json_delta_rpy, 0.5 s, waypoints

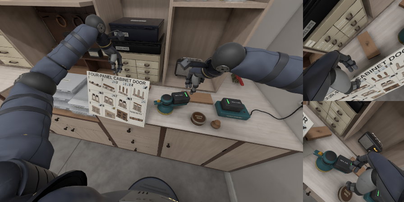R 533 -87 301, 1 0 -100, 98 22 1, 32, tips 15 24 124, 24 70 125, 6 70 126, -10 40 66, -22 39 60. L 608 326 301, -35 2 -94, -93 7 35, 26, tips 15 -26 124, 24 -67 125, 6 -69 125, -10 -40 66, -21 -39 59. Base. Head 12 47. Camera 129 17 616, 67 14 -73, 21 -98 0

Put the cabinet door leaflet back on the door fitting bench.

{"right": {"position": {"x": -0.9, "y": -0.2, "z": 0.5}, "thumb": {"thumb_x": 0.1, "thumb_y": 0.6, "thumb_z": 0.0}, "index": {"index_x": 0.0, "index_y": 0.1, "index_z": 0.0}, "ring": {"ring_x": -0.1, "ring_y": 0.0, "ring_z": -0.3}, "little": {"little_x": 0.2, "little_y": 0.0, "little_z": -0.1}}, "left": {"position": {"x": -13.8, "y": 7.3, "z": -42.0}, "rotation": {"roll": 0.7, "pitch": -0.5, "yaw": 0.3}, "grip": 0.29, "thumb": {"thumb_x": -0.6, "thumb_y": 1.0, "thumb_z": 0.4}, "index": {"index_x": 0.0, "index_y": -1.4, "index_z": -0.3}, "middle": {"middle_x": 0.0, "middle_y": 0.6, "middle_z": 0.7}, "ring": {"ring_x": 0.0, "ring_y": -0.5, "ring_z": 0.4}, "little": {"little_x": -0.2, "little_y": 0.0, "little_z": 0.9}}, "base": {"forward": 0.1, "left": 0.0, "turn_left": 0.0}, "head": {"pan": 0.1, "tilt": 0.0}}
